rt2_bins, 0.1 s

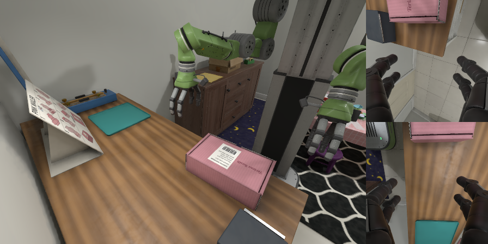R 583 -302 973, 3 0 -100, 100 3 3, 105, tips 18 -60 147, 18 60 147, -18 61 147, -18 -61 147. L 518 145 951, 44 1 -90, -90 -2 -44, 105, tips 18 61 147, 18 -60 147, -18 -60 147, -18 60 147. Base. Camera 1057 73 1287, -65 -54 -54, -63 77 -1

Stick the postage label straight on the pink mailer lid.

1 128 128 128 128 128 128 43 128 128 128 128 128 128 128 128 128 128 128 128 128 128 128 128 128 128 42 128 128 128 128 128 128 128 128 128 128 128 128 128 128 128
